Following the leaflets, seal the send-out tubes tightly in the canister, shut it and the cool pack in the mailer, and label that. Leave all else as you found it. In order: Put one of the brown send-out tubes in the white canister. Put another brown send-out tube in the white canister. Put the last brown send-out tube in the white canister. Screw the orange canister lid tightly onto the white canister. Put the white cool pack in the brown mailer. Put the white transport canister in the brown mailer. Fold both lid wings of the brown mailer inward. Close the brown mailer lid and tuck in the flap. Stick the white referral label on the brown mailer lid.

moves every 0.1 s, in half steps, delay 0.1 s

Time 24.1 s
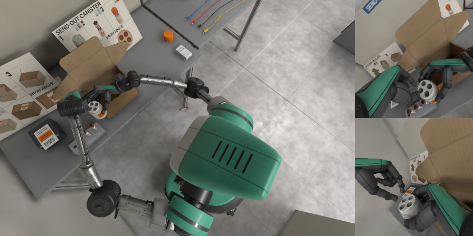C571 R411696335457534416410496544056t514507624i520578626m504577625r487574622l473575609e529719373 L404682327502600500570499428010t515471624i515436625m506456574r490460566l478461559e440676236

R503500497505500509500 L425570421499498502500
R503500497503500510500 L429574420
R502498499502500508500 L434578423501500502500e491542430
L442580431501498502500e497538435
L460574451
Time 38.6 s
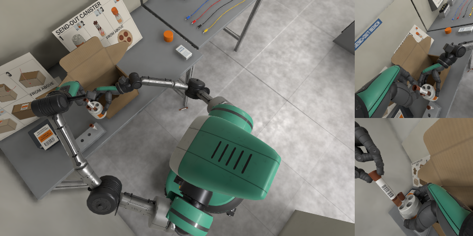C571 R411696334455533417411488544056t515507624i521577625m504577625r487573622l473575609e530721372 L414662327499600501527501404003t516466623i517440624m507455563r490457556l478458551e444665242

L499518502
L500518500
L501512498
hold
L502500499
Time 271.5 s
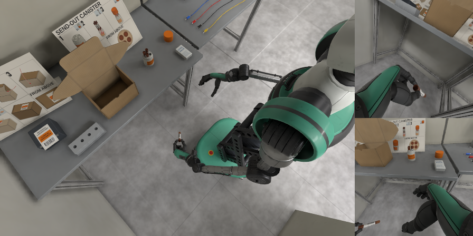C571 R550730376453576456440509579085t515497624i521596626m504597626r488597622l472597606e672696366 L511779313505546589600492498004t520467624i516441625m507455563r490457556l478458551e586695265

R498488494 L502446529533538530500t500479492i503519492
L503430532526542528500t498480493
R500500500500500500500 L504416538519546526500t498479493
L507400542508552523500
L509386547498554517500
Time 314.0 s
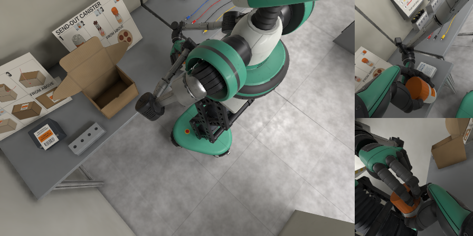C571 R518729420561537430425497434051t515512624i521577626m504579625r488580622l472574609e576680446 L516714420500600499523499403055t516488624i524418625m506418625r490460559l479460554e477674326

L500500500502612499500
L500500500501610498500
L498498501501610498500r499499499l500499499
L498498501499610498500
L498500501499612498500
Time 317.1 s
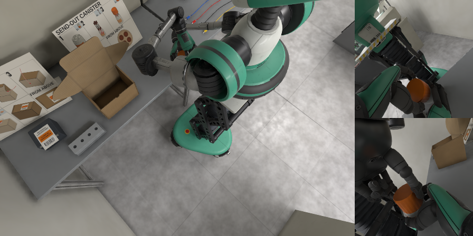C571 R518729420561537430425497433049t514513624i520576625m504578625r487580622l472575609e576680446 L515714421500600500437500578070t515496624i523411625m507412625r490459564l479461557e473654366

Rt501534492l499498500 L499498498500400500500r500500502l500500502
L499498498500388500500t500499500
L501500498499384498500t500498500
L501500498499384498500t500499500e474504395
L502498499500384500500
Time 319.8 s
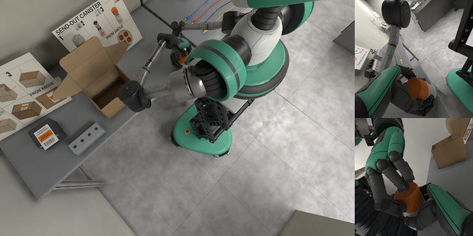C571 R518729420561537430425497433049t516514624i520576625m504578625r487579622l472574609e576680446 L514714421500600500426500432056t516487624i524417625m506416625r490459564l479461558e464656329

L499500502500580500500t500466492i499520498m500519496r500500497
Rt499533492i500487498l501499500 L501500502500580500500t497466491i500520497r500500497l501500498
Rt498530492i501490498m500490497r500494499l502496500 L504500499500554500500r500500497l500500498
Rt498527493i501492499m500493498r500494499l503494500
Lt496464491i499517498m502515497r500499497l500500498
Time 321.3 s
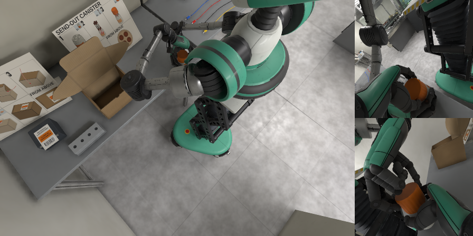C571 R518729420561537430425497434050t517513624i521577625m504578624r487581622l472582609e576680446 L513714421500600500402500481054t509487624i525419626m507416625r490458556l478459551e465657341

Rt497480500i500517501m500517501r500515500l500514498
Rt499488500l500508498 Lt507465491i497516497
Rt500496500l500504499
Ri500502499 Lt508465491m499519495
hold
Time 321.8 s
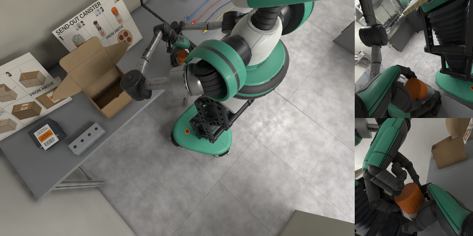C571 R518729420561537430425497433083t515497624i521594626m504595625r487595622l472596606e576680446 L514714421500600500402500481054t512487624i525419625m507416625r490457556l478458551e465657341

Rt500501500
hold
hold
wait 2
L500484500
L500460500t505465491i497518497e490480503
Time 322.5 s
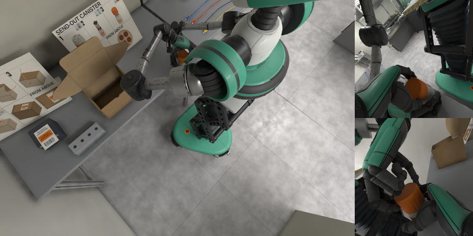C571 R518729420561537430425497433082t515498624i521595625m504595625r487596622l472595607e576680446 L514714421500600500402500481054t514487624i525418625m506416625r490457556l478458551e465657341

L500432500500502500500e486470504
L499414498e486466504
L500414500e488468503
L500430500
L500456500
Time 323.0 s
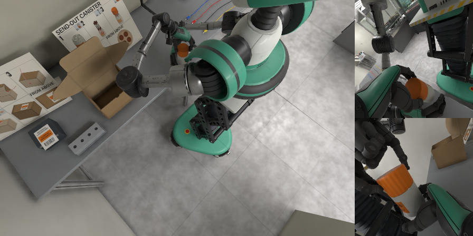C571 R518729420561537430425497433082t515498624i521595625m504595625r487596622l472595607e576680446 L513697421500600501402500481054t516487624i524418625m506417625r490457556l478458551e462649341

hold
hold
hold
hold
R491496511510502506500t500501500i500499500r500499500l500501500
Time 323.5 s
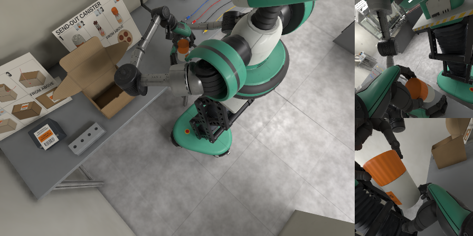C571 R518729420561537430425497433082t515498624i521595625m504595625r487596622l472595607e576680446 L513693421500600500402500481054t516487624i524418625m506417625r490457556l478458551e462648342

R480490526520504513500m500499500
R471486547531504523500
R471486560539502529500
R476488573544500534500
R488492578547498535500e539482545
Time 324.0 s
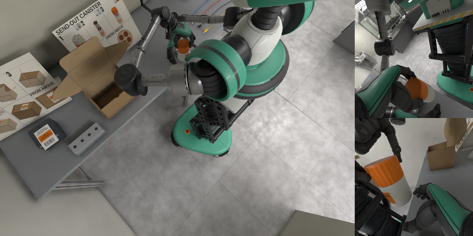C571 R511727432550566443425500434080t515499624i521594625m504594625r487595622l472596606e580677453 L513693421500600500402500481054t516487624i524418625m506417625r490457556l478458551e462648342

R504494578545496537500e556486547
R521494569543492538500
R535492553541492539500
R542490532542492540500
R540498512540494541500
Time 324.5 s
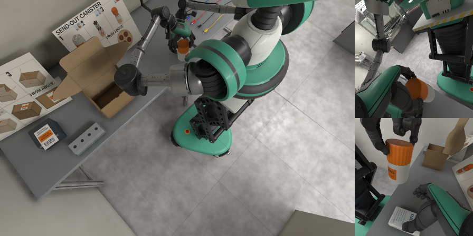C571 R515727449524594477428502431080t515499624i521594625m504594625r487595622l472596606e599675462 L513693421500600500402500481054t516487624i524418625m506417625r490457556l478458551e462648342

R534506495538496540500
R522518490530498533500
R512524491519500524500
R503518497510500514500 L500498500
hold
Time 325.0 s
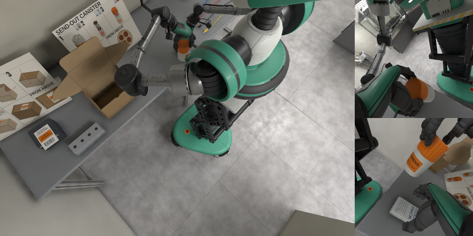C571 R519731449500600500429500430080t515499624i521594625m504594625r487595622l472596606e616676461 L514693421500600500402500481054t516487624i524418625m506417625r490457556l478458551e462648342

R500500500 L500498500
Lt502465491i496519497m501518496
hold
R498508501
R493522504500498500500
R491534505
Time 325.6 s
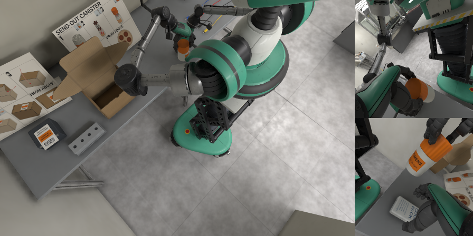C571 R519732449500600500429500430080t515499624i521594625m504594625r487595622l472596606e616676461 L514693421500600500402500481054t515487624i523418625m506417625r490457556l478458551e462648342

R493538504500498500500
R499538502
R500536500500498500500
R500526500
R500514500
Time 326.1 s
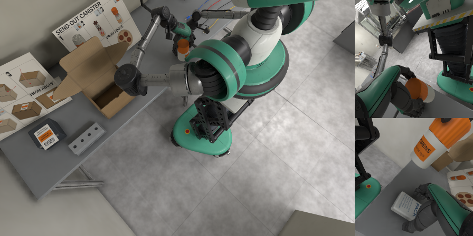C571 R518741450500600500430500428080t515499624i521594625m504594625r487595622l472596606e613679459 L513693421500600500402500481054t515487624i523418625m506417625r490457556l478458551e462648342

hold
hold
hold
Rt500505500i500493500m500494500r500495500l500498501
Rt500511500i500487500m500489500r500489500l500493503
Rt500511500i500487500m500488500r500488500l500491503
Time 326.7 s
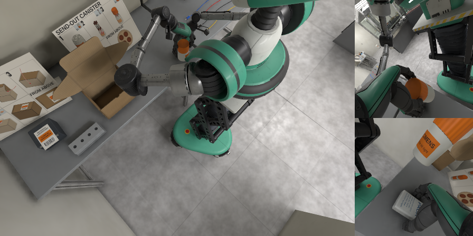C571 R518742450500600500430500428069t515504625i521587625m504589625r487589622l472594608e613679459 L513693421500600500402500481054t515487624i523418625m506417625r490457556l478458551e462648342

Rt500511500i500487500m500488500r500488500l501489502
Rt500510500i500495500m500489500r500489500l501488500
Rt500497500i500499500m500495500r500495500l500490499
Rt500505500i500497500m500500499r500499500
Rt501520498i500490499m500497499r500498499
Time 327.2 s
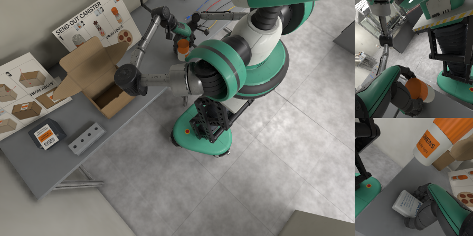C571 R518742450500600500430500428053t515510625i521578625m504578626r487577622l473576609e613679459 L513693421500600500402500481054t515487624i523418625m506417625r490457556l478458551e462648342

Rt502533493i500484497m500494498r500497499
Rt502535492i499483497m500492498r501495499l500497500
Rt502535491i499480496m500489498
Rt501535491i499479496l500496500 Lt501465491i498518497m502518496
R501486498l501497500
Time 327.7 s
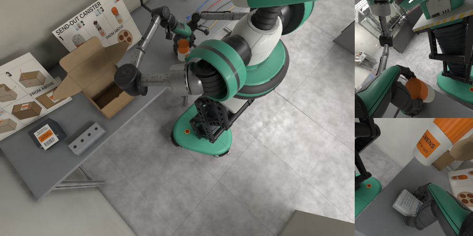C571 R518742450500600500430500428049t517514625i520578625m504577625r488577621l472575609e613679459 L513693421500600500402500481054t515487624i523418625m506417625r490457556l478458551e462648342

R502464499t500535491l501497500
R501440502
R501424504t499533492i500481496
R508412514 Lt505465491
R520402536t498531493i500482497m501491498
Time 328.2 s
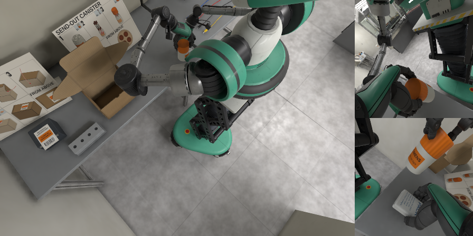C571 R518728451500600500430500428049t517513625i520577625m504577625r488576621l472575609e615675462 L513693421500600500402500481054t513487624i524418625m507416625r490457556l478458551e462648342

R527398555t498530493
R529398561i500483497m501492498
R527412553t498530493m500492498
R519430540
R513456524
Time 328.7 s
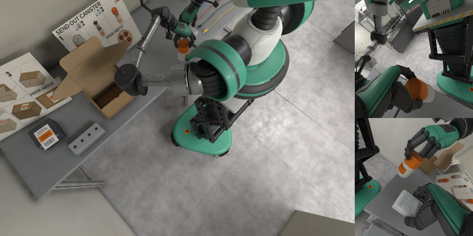C571 R525705463499600500430499428049t516513625i521577626m504577625r488576621l473575609e620666469 L514693421500600500402500481054t514487624i524418625m507416625r490457556l478458551e462648342

R505478509
hold
Lt505465491
hold
R500498500
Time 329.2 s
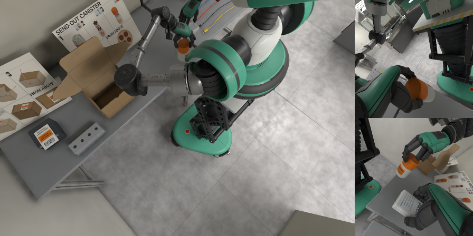C571 R525702465500600500430500428049t516513625i521577626m504577625r488576621l473575609e620665470 L513693421500600500402500481055t515487624i524418625m507417625r490457556l478458551e462648342

R500488500e499492498 L500488500e512522499
R500474500e497484495 L500474500e526534497
R500462500e495476491 L500462500e535532499
R501468498t497530493r500497500e495478489 L499466498e534522501
R502482499e498490492 L501482498e529526500
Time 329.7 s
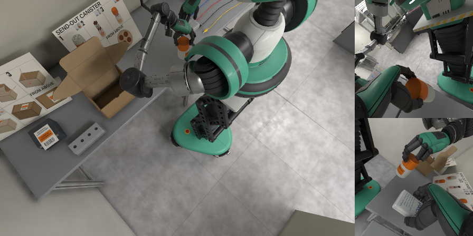C571 R525696465499600500430499428049t516512625i521577626m504577625r488576621l472575609e620661468 L513687421500600500402500481055t515487624i524418625m507417625r490457556l478458551e467654342

Le519522501
R500502500
hold
hold
hold
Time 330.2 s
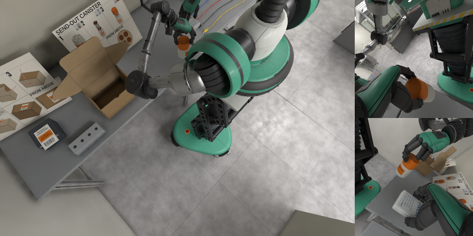C571 R525696465500600500430500428050t515512625i521576626m504577625r487577622l472575609e620661468 L513687421500600500402500481055t515487624i524418625m507417625r490457556l478458551e470657342

hold
B500501500
L500498500 B500503500
Rt499530494i500485497 B500505500
B500506500
B500507500
B500509500
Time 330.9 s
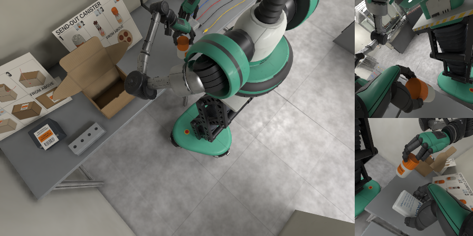C571 R524696464500600500430499428050t515512625i521576625m504577625r487576622l472575609e618661467 L512687420500600500402500481055t515487624i524418625m507417625r490457556l478458551e469657340

B499510500
B499510500
B499511500
Rt500532493i500484497 B500511500
B500511500
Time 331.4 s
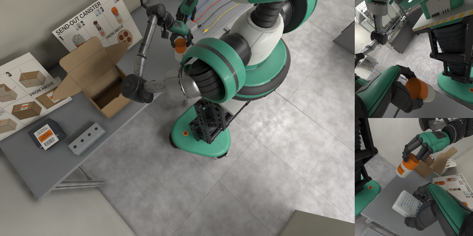C571 R521696459500600500430499428050t515512625i521576625m504577625r487576622l472575609e614661462 L509687416500600500402500481055t515487624i524418625m507417625r490457556l478458551e465657336

B500510500
B499511500
B499509500
B500508500
B500506500
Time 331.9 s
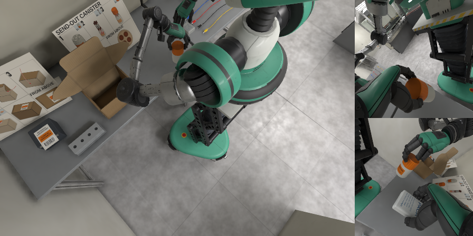C571 R517696456500600500430500428049t515512625i521576626m504577625r487576622l472575609e612661459 L506687412500600500402500481055t515487624i524418625m507417625r490457556l478458551e462657333

B500505500
B500503500
Lt505465491i496519497
B500501500
B500502500
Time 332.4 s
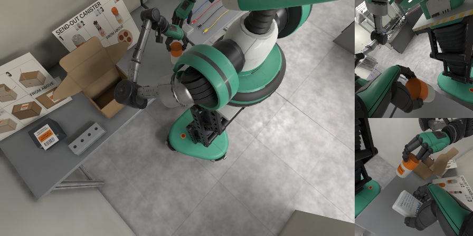C571 R516696455500600500430500428049t515512625i521576626m504577625r487576622l472575609e610661458 L504687411500600500402500481055t517487624i523418625m507417625r490457556l478458551e460657331

B499504500
B499505500
B500507500
Lt501464491m500518496 B500508500
B500510500
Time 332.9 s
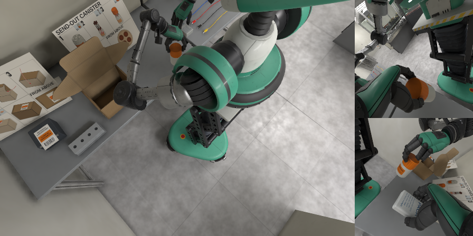C571 R514696453500600500430499428049t515512625i521576625m504577625r487576622l472575609e608661455 L503687409500600500402500481055t518487624i523418625m507417625r490457556l478458551e459657329

B499510500
B500511500
B499511500
B500511500
B499511500
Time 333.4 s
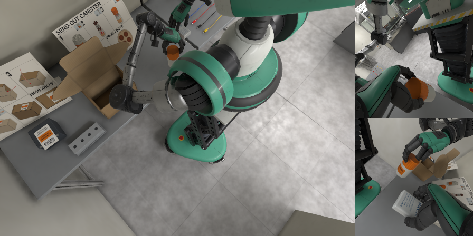C571 R511696449500600500430500428049t515512625i521576626m504577625r487576622l472575609e605661451 L499687405500600500402500481054t517487624i523418625m506417625r490457556l478458551e455657325

Rt501532492i500483496m501492498r499496500 Lt501464491i498518498 B500510500
B499510500
B500509500
B499508500
B500506500
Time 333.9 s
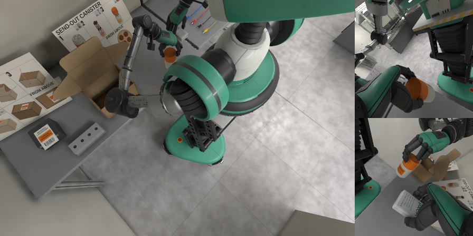C571 R507696445500600500430500428049t515512624i521576625m505577625r486576622l472575609e602661448 L496687401500600500402500481054t516487624i523418626m506417625r490457556l478458551e452657322

Rt500533493r501495499 B500505500
hold
B500502500
Rt500532493r500496499 Lt501465491m501518495
B500502500
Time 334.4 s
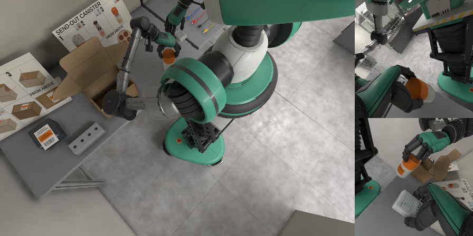C571 R506696444500600500430500428049t515512624i522576625m505576625r487576622l473575609e601661447 L494687400500600500402500481054t516487624i523418626m506417625r490457556l478458551e451657321

B499503500
B499506500
B500507500
B500508500
B500509500
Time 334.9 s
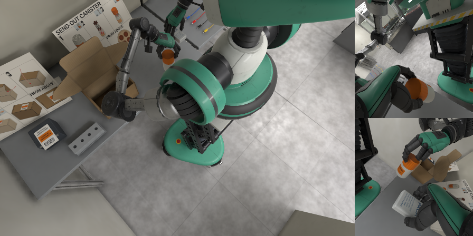C571 R505696442500600500430500428049t515512624i522576625m505576625r487576622l473575609e599661445 L493687398500600500402500481054t514487624i523418626m507417625r490457556l478458551e449657319

Rt500531494i499484497m500493499r500497500 B499510500
B500510500
B499511500
B500511500
B499511500
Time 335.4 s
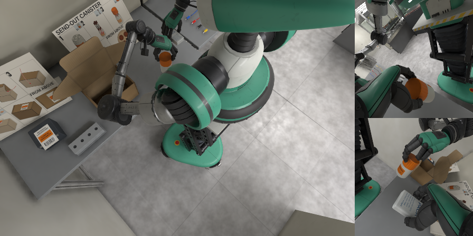C571 R501696438500600500430499428050t515512625i521576625m504576626r487576622l472575609e595661441 L490687394500600500402500481054t514487624i523418626m507417625r490457556l478458551e446657315

B500511500
Lt504465491 B499511500
B500509500
B499507500
B500506500
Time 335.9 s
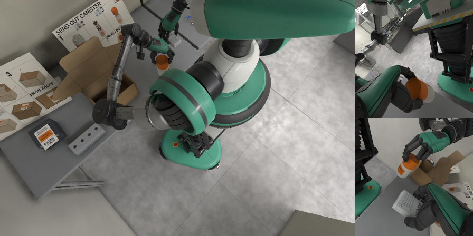C571 R498696434500600500430500428050t515512625i521576625m504576626r487576622l472575609e592661437 L486687390500600500402500481054t515487624i523418626m507417625r490457556l478458551e442657311

B500505500
B500504500
hold
hold
B500501500
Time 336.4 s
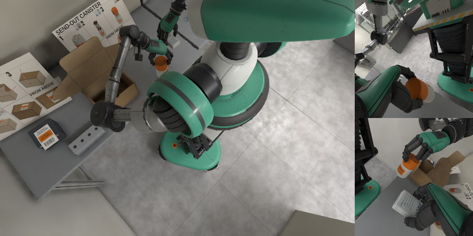C571 R497696433500600500430500428050t515512625i521576625m504576626r487576622l472575609e591661436 L485687389500600500402500481054t515487624i523418626m507417625r490457556l478458551e441657310

B500503500
B500505500
B500506500
B500507500
B500508501
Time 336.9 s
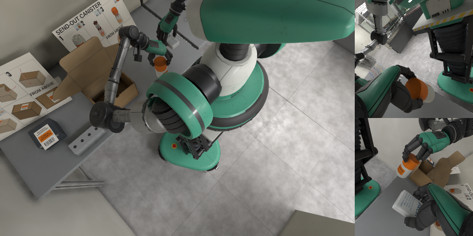C571 R495696432500600500430500428050t515512625i521576625m504576626r487576622l472575609e590661434 L484687388500600500402500481054t515487624i523418626m507417625r490457556l478458551e440657308

B499509501
B499510500
Rt499531493r501496499 B499511499
B500511500
B500511500
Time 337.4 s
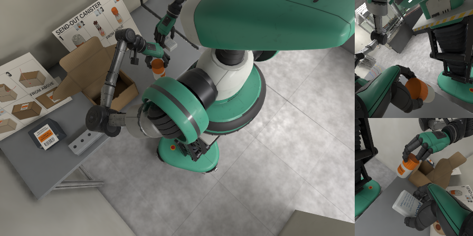C571 R492696428500600500430499428049t515512624i521576625m504576626r487576622l472575609e586661430 L481687384500600500402500481054t515487624i523418626m507417625r490457556l478458551e436657304

Rt499533492 B500511500
B499512500
B499511500
B499510500
Rt499532493 B500509500
